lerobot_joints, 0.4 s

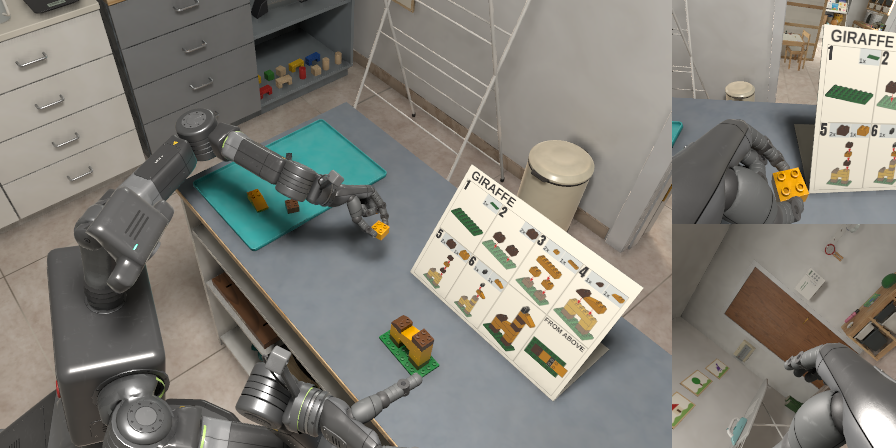R joints 77 20 13 133 -20 -101 77, 451 -445 424, 99 -11 6, -12 -99 10, 96, tips 15 -12 123, 21 106 124, 4 106 125, -13 107 122, -28 104 102. L joints 108 43 -86 107 52 -64 117, 632 100 144, 34 -59 -73, -87 -50 0, 15, tips 15 -26 124, 15 -67 125, 7 -45 63, -10 -43 56, -22 -42 51. Torso joints 159. Base. Camera 220 -716 1174, 24 62 -75, 94 -35 0
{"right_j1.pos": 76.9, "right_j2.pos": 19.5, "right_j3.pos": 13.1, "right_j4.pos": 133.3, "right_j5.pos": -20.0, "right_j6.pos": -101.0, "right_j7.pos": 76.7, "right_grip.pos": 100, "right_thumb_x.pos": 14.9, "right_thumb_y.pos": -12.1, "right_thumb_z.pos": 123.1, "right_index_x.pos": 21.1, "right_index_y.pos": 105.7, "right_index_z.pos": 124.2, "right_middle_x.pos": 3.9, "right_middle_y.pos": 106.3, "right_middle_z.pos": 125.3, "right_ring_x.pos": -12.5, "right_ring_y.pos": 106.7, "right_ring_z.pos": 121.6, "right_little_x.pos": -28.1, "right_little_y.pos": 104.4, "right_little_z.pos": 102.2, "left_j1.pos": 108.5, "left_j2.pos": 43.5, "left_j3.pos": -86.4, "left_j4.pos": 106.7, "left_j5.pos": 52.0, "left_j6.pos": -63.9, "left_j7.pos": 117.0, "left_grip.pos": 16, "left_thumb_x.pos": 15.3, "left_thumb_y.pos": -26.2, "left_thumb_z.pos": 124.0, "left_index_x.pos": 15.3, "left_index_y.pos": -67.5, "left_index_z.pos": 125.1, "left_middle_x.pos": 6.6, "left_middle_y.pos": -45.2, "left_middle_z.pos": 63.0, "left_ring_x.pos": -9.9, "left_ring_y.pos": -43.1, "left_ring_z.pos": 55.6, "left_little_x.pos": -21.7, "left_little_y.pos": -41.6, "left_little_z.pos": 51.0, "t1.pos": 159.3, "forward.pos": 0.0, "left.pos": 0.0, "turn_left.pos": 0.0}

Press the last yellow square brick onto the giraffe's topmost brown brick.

{"right_j1.pos": 76.9, "right_j2.pos": 19.6, "right_j3.pos": 13.1, "right_j4.pos": 133.3, "right_j5.pos": -19.9, "right_j6.pos": -101.0, "right_j7.pos": 76.7, "right_grip.pos": 100, "right_thumb_x.pos": 14.9, "right_thumb_y.pos": -12.0, "right_thumb_z.pos": 123.1, "right_index_x.pos": 21.1, "right_index_y.pos": 105.6, "right_index_z.pos": 124.2, "right_middle_x.pos": 3.9, "right_middle_y.pos": 106.3, "right_middle_z.pos": 125.3, "right_ring_x.pos": -12.6, "right_ring_y.pos": 106.7, "right_ring_z.pos": 121.6, "right_little_x.pos": -28.1, "right_little_y.pos": 104.3, "right_little_z.pos": 102.2, "left_j1.pos": 108.8, "left_j2.pos": 29.1, "left_j3.pos": -86.0, "left_j4.pos": 101.2, "left_j5.pos": 51.4, "left_j6.pos": -65.8, "left_j7.pos": 119.3, "left_grip.pos": 0, "left_thumb_x.pos": 16.4, "left_thumb_y.pos": -39.3, "left_thumb_z.pos": 120.8, "left_index_x.pos": 17.1, "left_index_y.pos": -53.8, "left_index_z.pos": 121.4, "left_middle_x.pos": 6.7, "left_middle_y.pos": -44.5, "left_middle_z.pos": 62.9, "left_ring_x.pos": -10.0, "left_ring_y.pos": -42.5, "left_ring_z.pos": 55.8, "left_little_x.pos": -21.1, "left_little_y.pos": -41.1, "left_little_z.pos": 51.3, "t1.pos": 159.3, "forward.pos": -0.1, "left.pos": 0.2, "turn_left.pos": 0.0}
